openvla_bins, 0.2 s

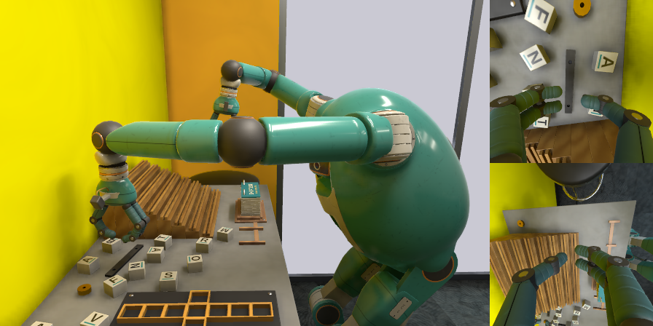R -82 -88 1220, -16 96 24, 99 15 5, 11, tips 0 -15 145, 12 13 146, -12 14 146. L -283 174 782, 0 97 25, -98 -5 20, 24, tips 0 22 129, 12 -20 131, -12 -20 131. Base. Camera 414, -1 -97 -24

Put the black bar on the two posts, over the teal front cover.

128 128 128 128 128 128 23 128 128 128 128 128 128 128 128 128 128 131 127 128 128 128 50 128 128 128 128 128 128 128 128 128 128 128 128
